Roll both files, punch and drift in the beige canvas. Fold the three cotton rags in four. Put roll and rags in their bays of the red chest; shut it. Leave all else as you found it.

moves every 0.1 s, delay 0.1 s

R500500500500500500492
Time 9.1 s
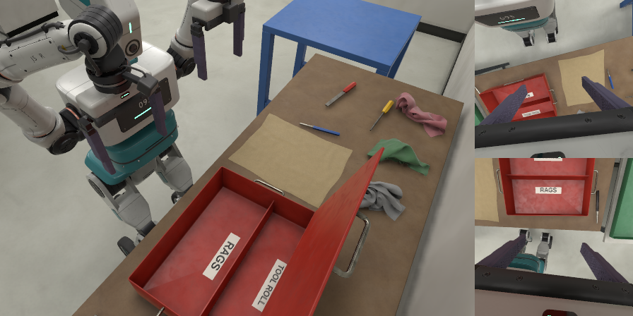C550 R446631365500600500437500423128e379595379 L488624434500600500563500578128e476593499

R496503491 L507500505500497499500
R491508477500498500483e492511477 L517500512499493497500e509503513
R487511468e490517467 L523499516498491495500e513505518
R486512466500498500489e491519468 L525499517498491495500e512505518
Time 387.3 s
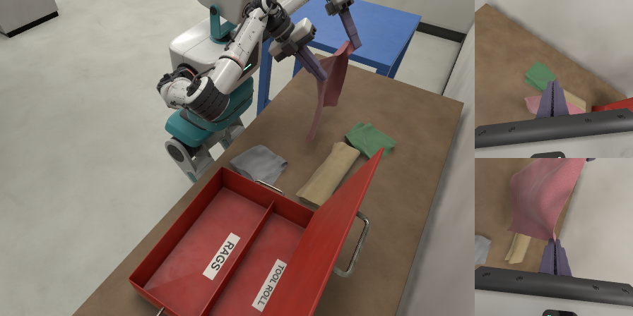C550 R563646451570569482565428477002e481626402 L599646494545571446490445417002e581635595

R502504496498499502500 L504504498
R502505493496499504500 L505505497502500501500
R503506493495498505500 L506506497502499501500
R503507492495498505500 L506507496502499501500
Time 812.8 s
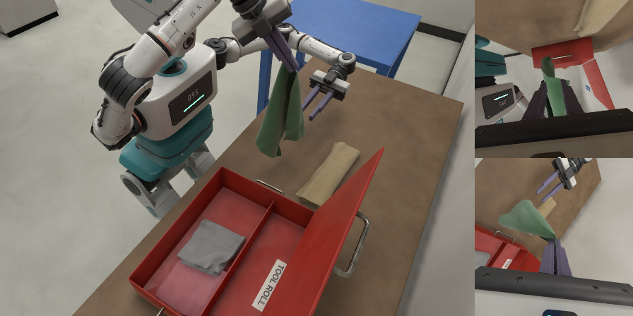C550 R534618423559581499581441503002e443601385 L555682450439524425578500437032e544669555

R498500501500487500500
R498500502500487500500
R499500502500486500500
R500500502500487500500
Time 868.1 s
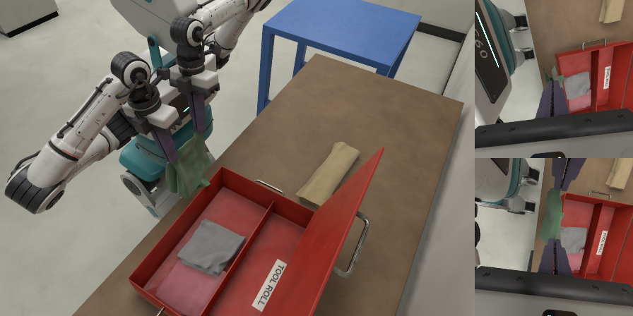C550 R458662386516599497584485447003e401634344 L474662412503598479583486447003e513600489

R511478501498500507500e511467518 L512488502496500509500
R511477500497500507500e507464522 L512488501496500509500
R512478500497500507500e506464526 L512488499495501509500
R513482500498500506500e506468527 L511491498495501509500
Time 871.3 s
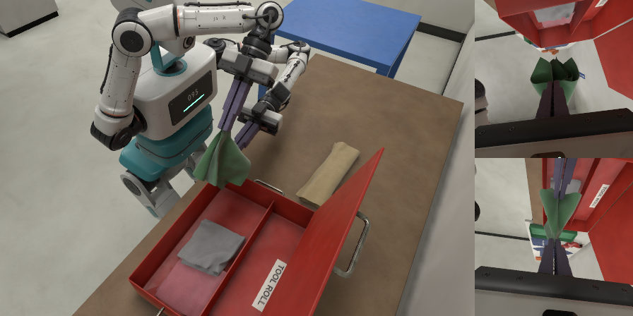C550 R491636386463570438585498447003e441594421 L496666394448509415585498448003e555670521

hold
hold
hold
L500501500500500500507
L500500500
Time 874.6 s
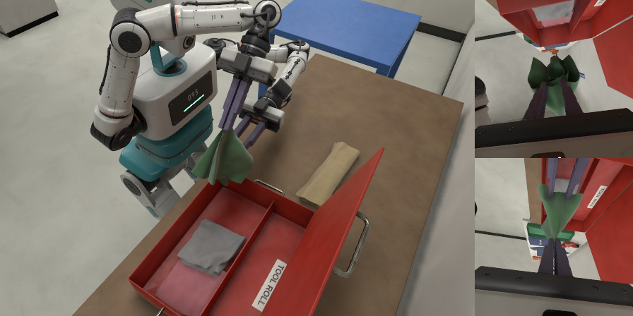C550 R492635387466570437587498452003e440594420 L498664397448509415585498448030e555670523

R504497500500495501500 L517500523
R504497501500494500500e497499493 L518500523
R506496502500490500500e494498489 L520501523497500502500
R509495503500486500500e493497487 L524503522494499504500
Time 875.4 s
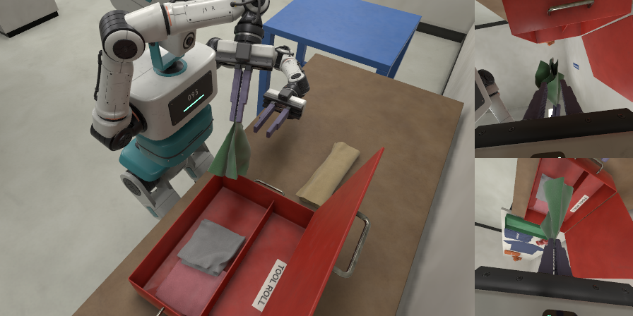C550 R499631389487569429598499482003e437592413 L519668417450496414586498450030e545689546

R519493512500484500500 L535513516493499505500e478540499
R518493512500484500500 L531511512493499505500e481537492
R517493511500485499500 L525509507493498505500e483533488
R517493510500485499500 L518505502493498504500e486528485
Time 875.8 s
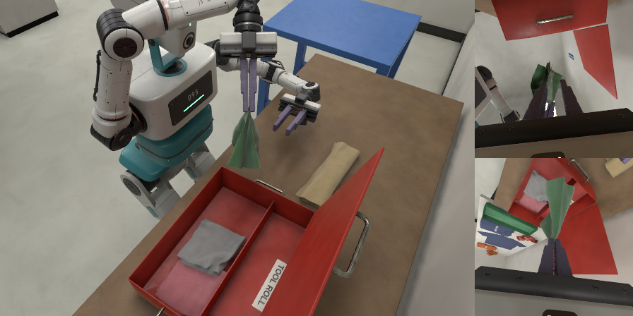C550 R507628395505569428600499505003e436592414 L533673424452483414587499451030e536706546

R516493509501487500500 L511501498494499504500e490521484
R515493508500489500500 L507498496495499503500e493516485
R515493508500490500500 L506495495495499503500e494513486
R515492508500490500500 L504494496495499503500e494511486
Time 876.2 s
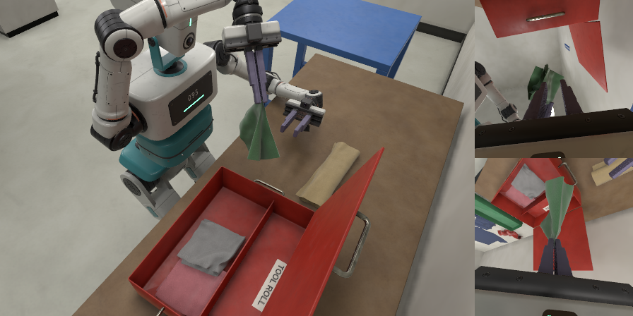C550 R514625399518569430597499524003e436592413 L538673423454473415588499453030e531716540

R515493507500490500500 L504494496495499503500
R514494507500490500500 L504494496495499503500
R512495506500490500500 L503494497496499503500
R509495505500490499500 L502495498496499503500e494510490
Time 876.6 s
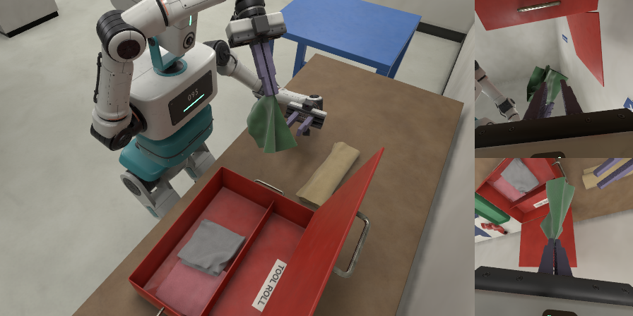C550 R520622402527570433593499536003e437592413 L540671422456465417589499454030e528721535

R505497503e500501492 L501497499e494508491
R501501500500500500500e500500500 L501501500500500500500
hold
hold
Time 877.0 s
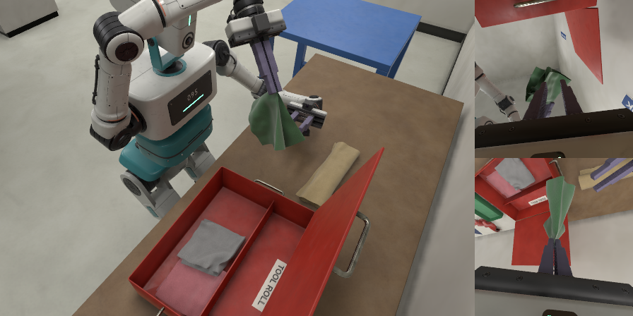C550 R521621403532569436590498543003e437592411 L540669421458463417589499455030e527722534

hold
hold
hold
Le503496504
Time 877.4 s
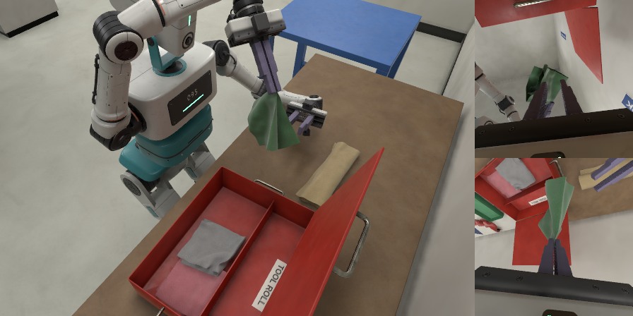C550 R521621403532569436590498543003e436592411 L540669422458463417589499455030e527722534

Le506492508
Le506491509
L499500500
hold
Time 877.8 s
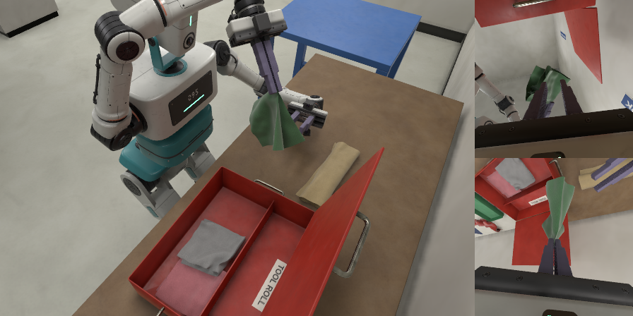C550 R522621403532569436590498543003e436592411 L541669422458463417589499455030e529719536

hold
hold
hold
hold
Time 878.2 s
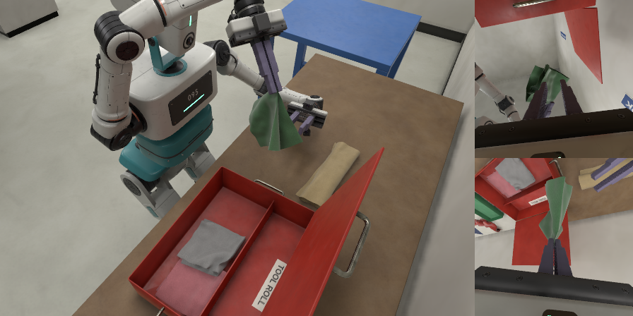C550 R522621403532569436590498543003e436592411 L541669422458463417589499455030e529719536

hold
hold
hold
hold
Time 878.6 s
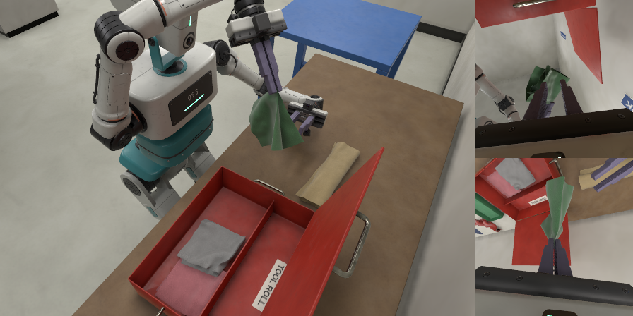C550 R522621403532570436590498543003e436592411 L541669422458463417589499455030e529719536

hold
hold
hold
hold
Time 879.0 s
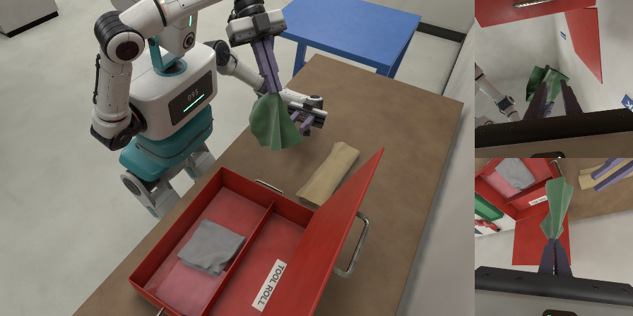C550 R522621403532570436590498543003e436592411 L541669422458463417589499455030e529719536

hold
Le504494505
Le510485511
Le512481513
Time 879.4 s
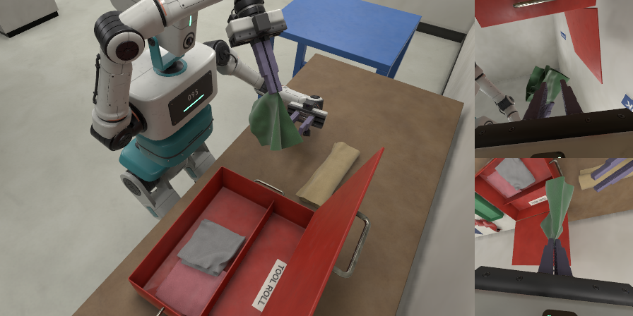C550 R522621403532570436590498543003e436592411 L541669422458463417589499455030e530718537

L500500500e511481512
Le509484510
hold
hold
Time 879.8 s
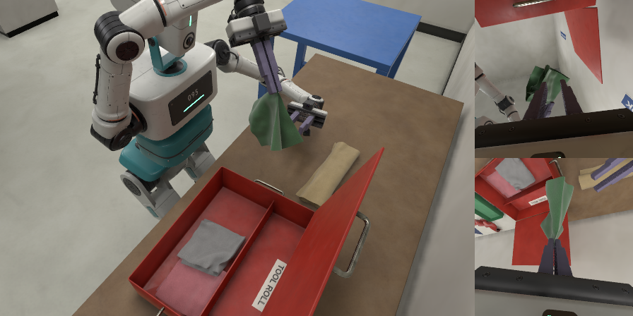C550 R522621403532569436590498543003e436592411 L541669422458463417589499455030e535710542

hold
hold
R501500499 L503495505504498499504
L506490512508496499506e500485519
R502500499 L508486516509495498500e498485521
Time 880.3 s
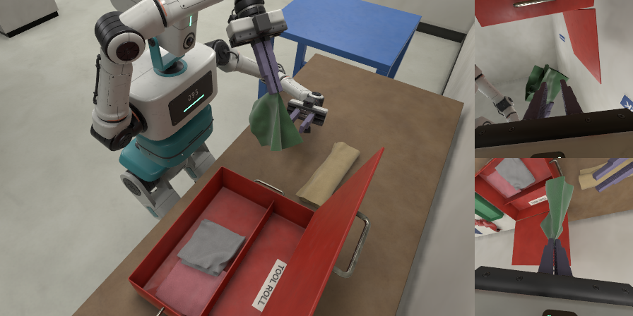C550 R522621402532570436590499543003e436592411 L542668423459467415590500457030e535708544

R502501498 L509485518509495498508e498485521
R503501497 L509484518509495499500e498483520
R503500497 L508483517509495499500e498482518
R503500497 L504482514509495498500e500480516
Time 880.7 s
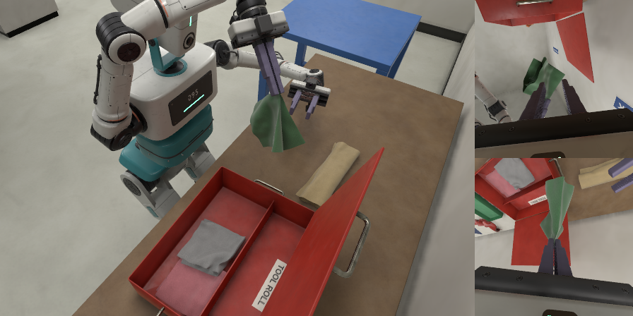C550 R523621402532570436590499543003e437592411 L546661431466480408594504465038e535701554

R504501496 L501482511509495498504e501477515
R505501495 L497482507511495498500e502471515
R507501494 L493481504512494498503e503464514
R509502492 L488481502513493498500e503460512
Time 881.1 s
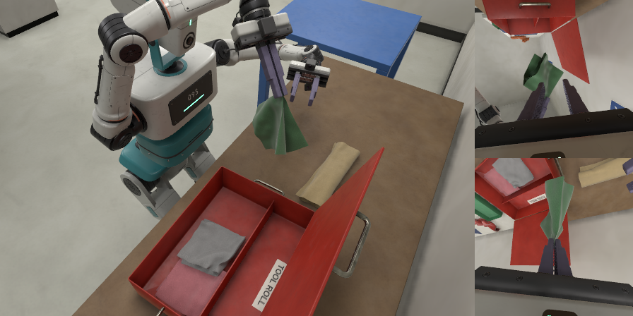C550 R525622400532570436590498543003e438592410 L545653435474497404596505473045e535690561

R510503491 L486480501514492498500
R511503490 L485481499514493497500
R511503489 L485484498513493498505
R511502490 L488488496513492498500
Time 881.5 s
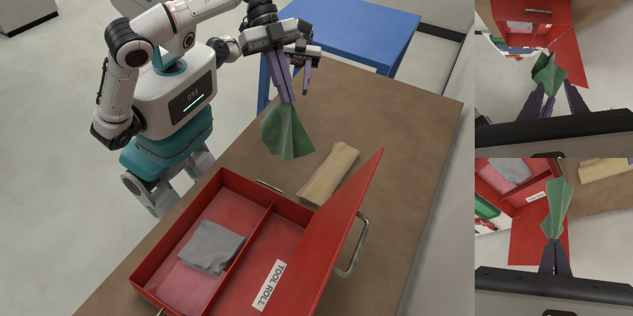C550 R530623396532570436590499543003e442594409 L539644435485518403599505486051e537674564

R510502492 L490492494513493498500
R508502493 L490496490511494499500
R507501493 L491498487508495499500
R507501494 L489499484507495498500
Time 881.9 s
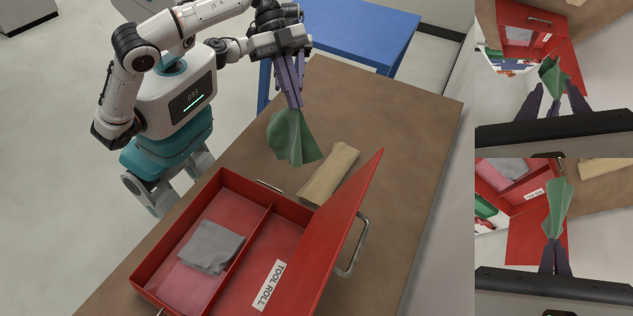C550 R534624392532570436590499543003e445596407 L534642432496536407600504497050e545667553

R507502495 L488500482507496498504
R506502495 L487501481508496499500
R505501495e503502503 L488501482508496499506
R504500496e502501503 L490501485507496499500
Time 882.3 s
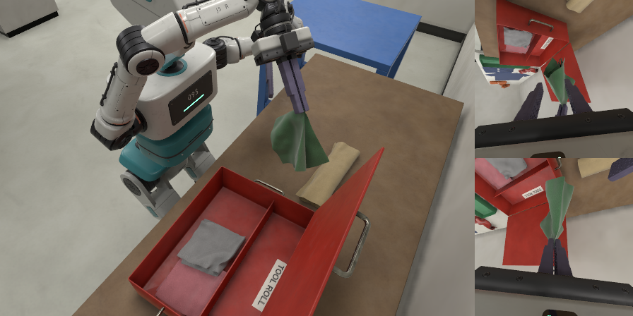C550 R537625389532570436590499543003e447597406 L529642424503546411600502504055e552659538

R503500498 L493501489507496499500
L496501494
hold
L500500501
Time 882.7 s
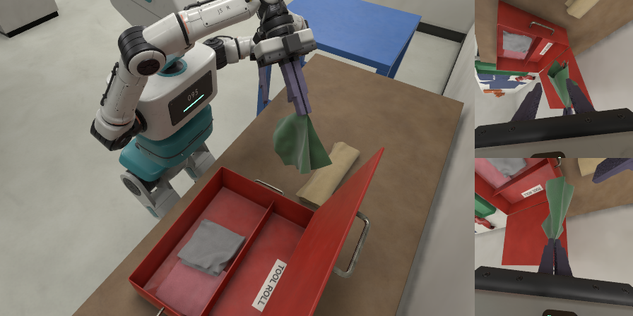C550 R537625388532570436590498543003e448597407 L527642420507553416600500509056e554652527

hold
hold
hold
hold
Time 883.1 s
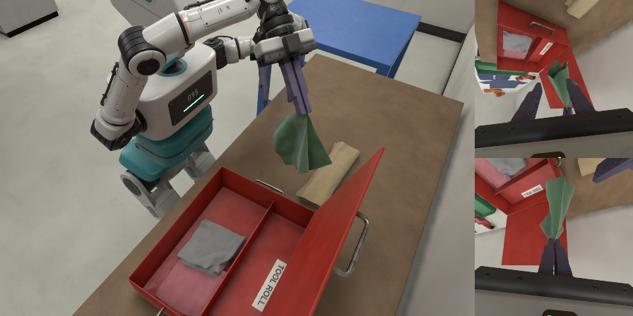C550 R537625388532570436590498543003e448597407 L527642420507553415600500509056e554652528

hold
hold
hold
hold
L500503494500497504500
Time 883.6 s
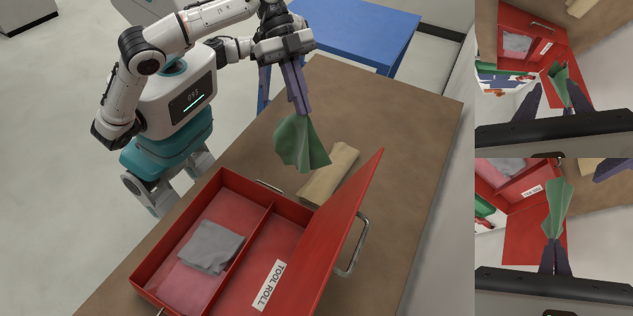C550 R537625388532570436590498543003e448597407 L527642420507553415600500509056e554652528

L500506489500495508500
L499507485499494509500
L499508484499494510497
L499509484499494510500
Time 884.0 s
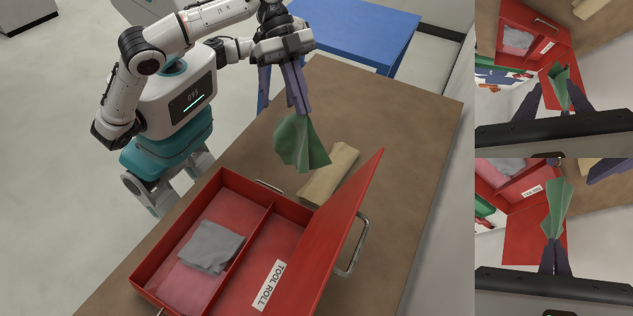C550 R538625388532569436590498543003e448597407 L527644416507553416598510515056e554652524

L500509484499495509500
L501508485499497505500
L501508485
L501509485
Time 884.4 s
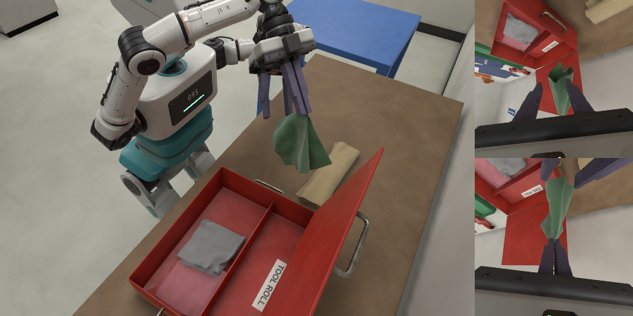C550 R538625388532569436590498543003e448597407 L527648409507553416595522522053e555653519

L500510485500500500496
L501509486
L501508487
L501507489
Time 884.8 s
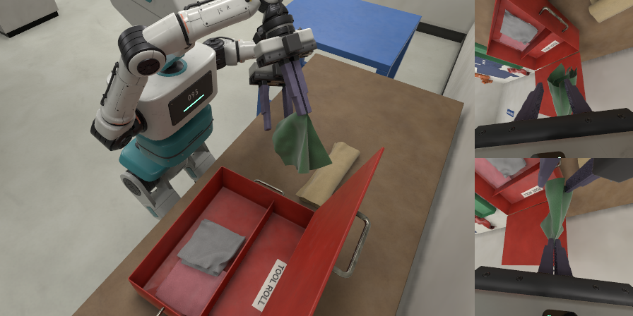C550 R538625388532569436590498543003e448597407 L527652402507553416595522522049e555655514

L501506491
L501503495
hold
hold
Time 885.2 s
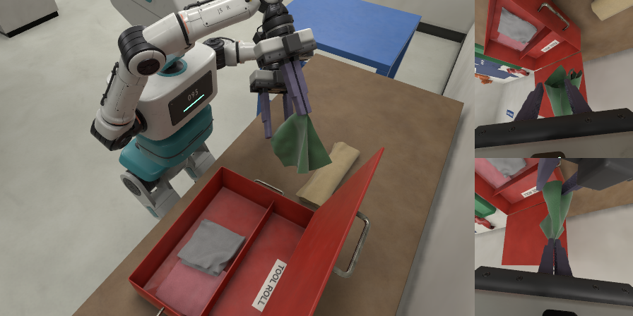C550 R538625388532570436590498543003e448597407 L527655398507553416595522522049e555656511

hold
hold
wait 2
L499500499501498499506
L499500498501496498513e499490497
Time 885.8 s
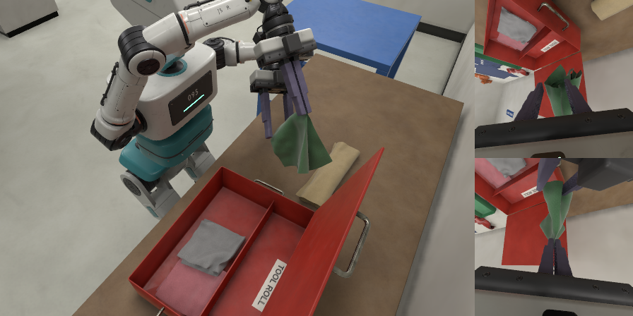C550 R537625388532570436590498543003e448597407 L527655398507553416595522522049e555656511

L499501498501495497500
L499501498501495497500
L499502497502496498500
L500503495502496497500
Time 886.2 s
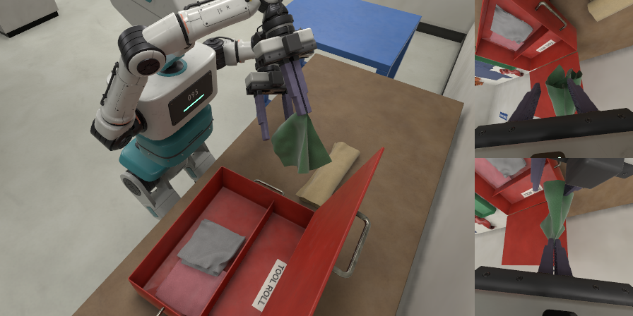C550 R537625388532569435590498543003e448597407 L527655397515554417594518529062e555652509

L501504494502496497500
L501504494502495498500
L502504495502495497500
L502504496501496497500
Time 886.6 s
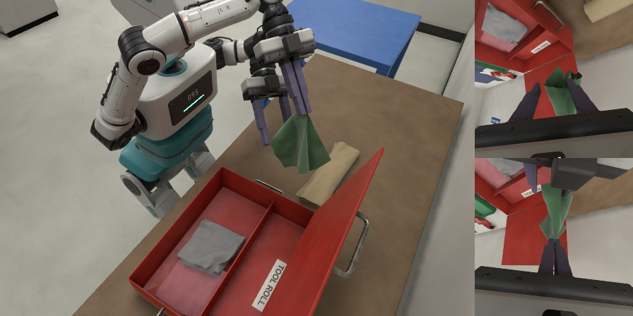C550 R537625388532569435590498543003e448597407 L527656395521556420593514534062e554649504

hold
hold
hold
hold
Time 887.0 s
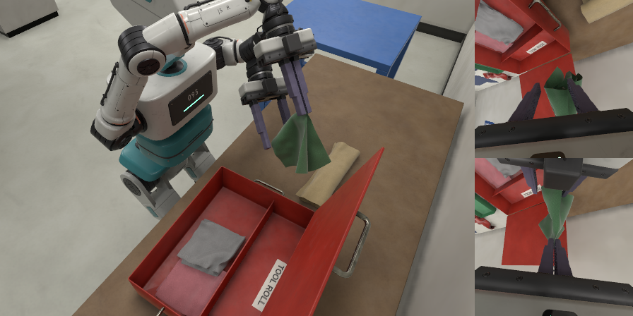C550 R538625388532569436590498543003e448597407 L528658394527556422591511539062e553648501

hold
hold
hold
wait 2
L498498503500501501500
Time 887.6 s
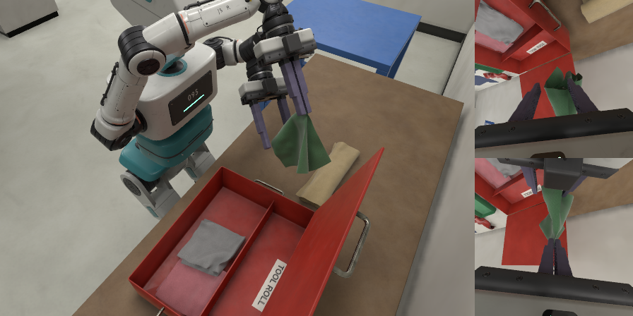C550 R537625388532569436590498543003e448597407 L528658394527556422592511539062e553648501

L497495506499503502497
L496494509498505503500
L496493510498505503496
L497494509499505503500
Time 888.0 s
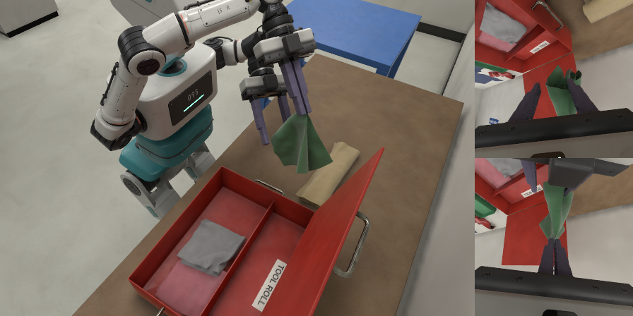C550 R537625388532570436590498543003e448597407 L527656396522555420593514535061e554649505

L498494508499504503496
L501494509499503502500
L501494509499503502496
L502494509499503502500
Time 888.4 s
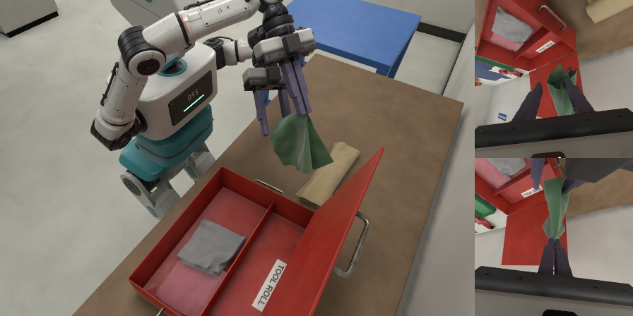C550 R538625388532570436590498543003e448597407 L526653400515555418594518529054e555651510

L503495509499503502496
L503496507499503502500
L502497504499503501500
L501498502499502501500
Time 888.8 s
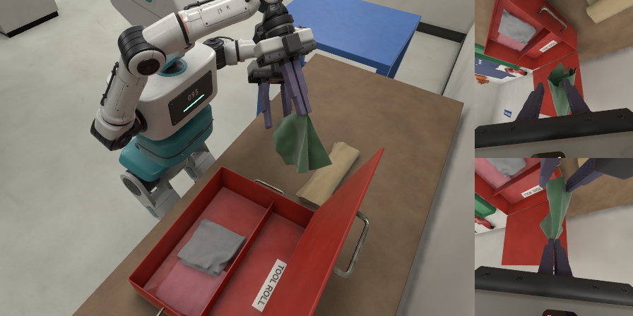C550 R538625388532570436590498543003e448597407 L527651404509554416595521524046e555653515

hold
hold
hold
hold
